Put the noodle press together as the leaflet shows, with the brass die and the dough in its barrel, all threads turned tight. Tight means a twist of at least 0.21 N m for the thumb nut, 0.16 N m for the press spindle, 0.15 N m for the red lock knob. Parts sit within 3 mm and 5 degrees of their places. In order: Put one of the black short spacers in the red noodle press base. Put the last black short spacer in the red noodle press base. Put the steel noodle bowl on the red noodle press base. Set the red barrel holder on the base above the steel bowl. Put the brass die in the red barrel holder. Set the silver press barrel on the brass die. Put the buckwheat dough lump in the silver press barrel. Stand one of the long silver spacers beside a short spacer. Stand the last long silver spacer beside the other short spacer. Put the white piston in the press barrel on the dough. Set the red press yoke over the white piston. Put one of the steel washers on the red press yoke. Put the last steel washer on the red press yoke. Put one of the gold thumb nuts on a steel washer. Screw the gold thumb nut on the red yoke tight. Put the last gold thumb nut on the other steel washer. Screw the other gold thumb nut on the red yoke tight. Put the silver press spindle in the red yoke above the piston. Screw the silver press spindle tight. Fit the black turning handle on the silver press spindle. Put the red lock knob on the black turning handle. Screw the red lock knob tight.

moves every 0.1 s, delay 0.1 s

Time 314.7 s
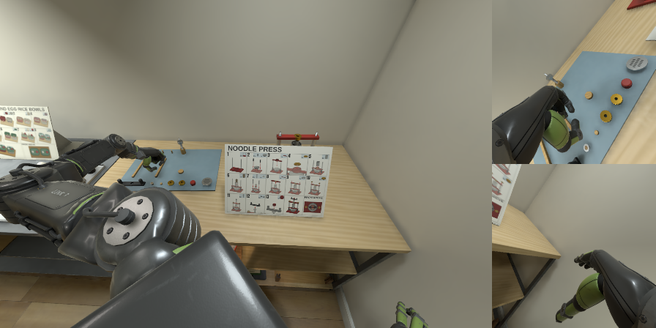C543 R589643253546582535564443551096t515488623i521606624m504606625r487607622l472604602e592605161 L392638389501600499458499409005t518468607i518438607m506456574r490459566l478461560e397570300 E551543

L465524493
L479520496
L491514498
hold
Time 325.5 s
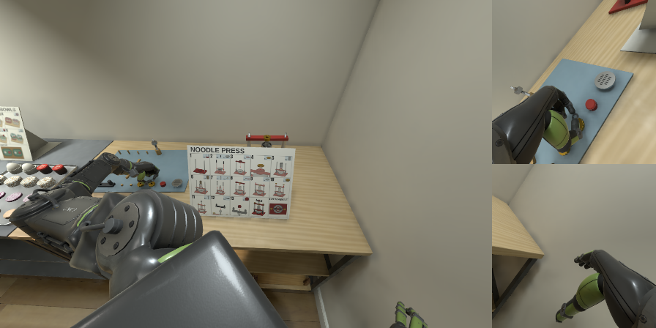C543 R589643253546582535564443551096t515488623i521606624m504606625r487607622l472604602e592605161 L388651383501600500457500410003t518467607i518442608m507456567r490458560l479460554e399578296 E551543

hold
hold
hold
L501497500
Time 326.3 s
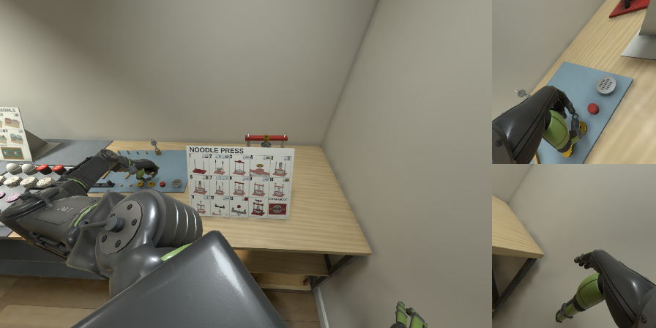C543 R589644253546582535564443551096t515488623i521606624m504606625r487607622l472604602e592605161 L389643383501600500457500410003t518467607i518442608m507456567r490458560l479460554e396573294 E551543

L535462512
L539463514
L540464514
L540464513500500499500
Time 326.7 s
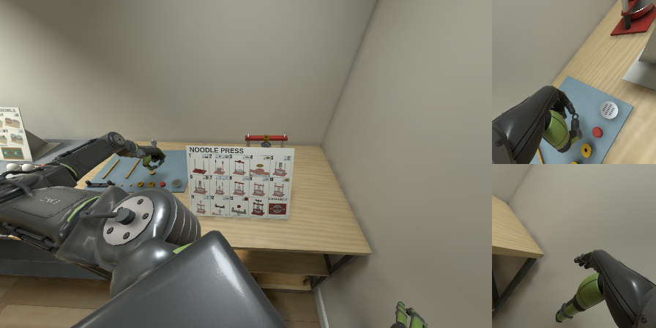C543 R588644253546582535564443551096t515488623i521606624m504606625r487607622l472604602e591605161 L404627389500600500457500410003t518467607i518442608m507456567r490458560l479460554e394561296 E551543

L541465513
L542468512
L545470510
L546472509
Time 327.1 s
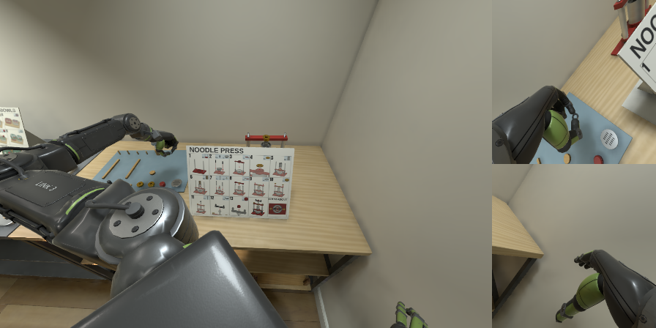C543 R588644253546582535564443551096t515488623i521606624m504606625r487607622l472604602e591605161 L424611395500600500457500409003t518467607i518442608m507456567r490458560l479460554e396553302 E551543

L548475508
L550477507500501499500
L550480505
L551482504
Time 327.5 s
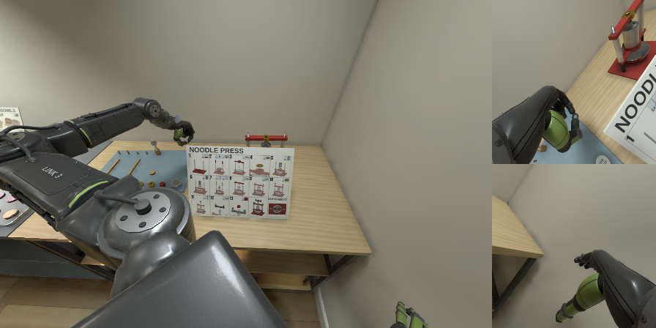C543 R588644253546582535564443551096t515488623i521606624m504606625r487607622l472604602e591605161 L442602398501600500457500410003t518467607i518442608m507456567r490458560l479460554e399548310 E551543

L552483504
L552485504
L553488504499500500500
L554490504
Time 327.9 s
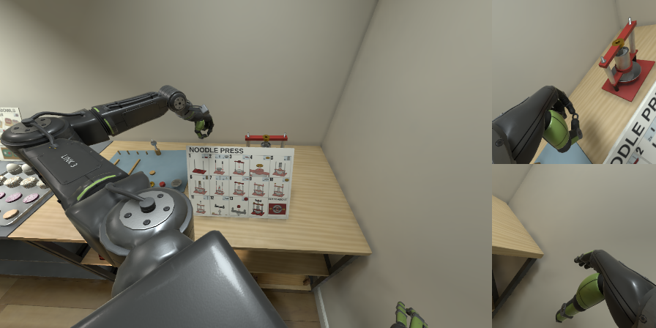C543 R588644253546582535564443551096t515488623i521606624m504606625r487607622l472604602e591605161 L464595400501600500457500410003t518467607i518442608m507456567r490458560l479460554e406548321 E551543

L553492505
L553494505
L553496506
L553499506
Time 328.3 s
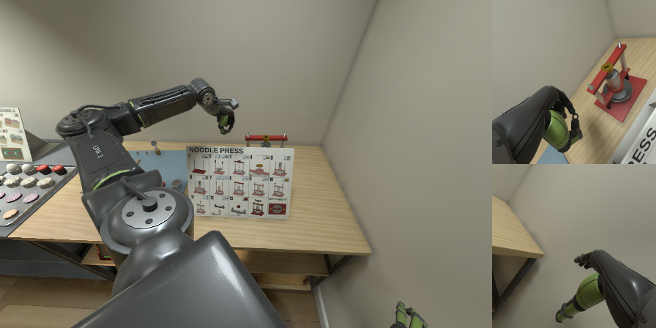C543 R588644253546582535564443551096t515488623i521606624m504606625r487607622l472604602e591605161 L487592402501600499457499410003t518467607i518442608m507456567r490458560l479460554e419551335 E551543

L553501506
L553502506
L553503506e542507523
L552504506e543505520
